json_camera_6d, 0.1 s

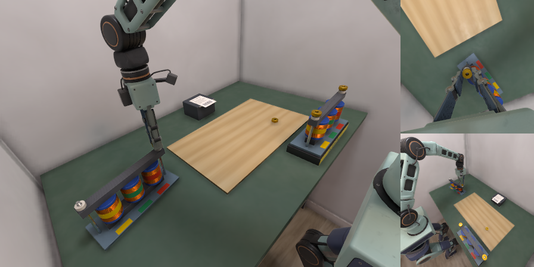R -133 17 556, 9 82 57, 50 45 -74, 26. Base. Camera 1276, -9 -82 -57
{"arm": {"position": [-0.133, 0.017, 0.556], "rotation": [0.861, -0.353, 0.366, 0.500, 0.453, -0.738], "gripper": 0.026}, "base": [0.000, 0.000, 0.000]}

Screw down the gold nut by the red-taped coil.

{"arm": {"position": [-0.133, 0.017, 0.557], "rotation": [0.990, -0.139, 0.034, 0.107, 0.564, -0.819], "gripper": 0.040}, "base": [0.000, 0.000, 0.000]}
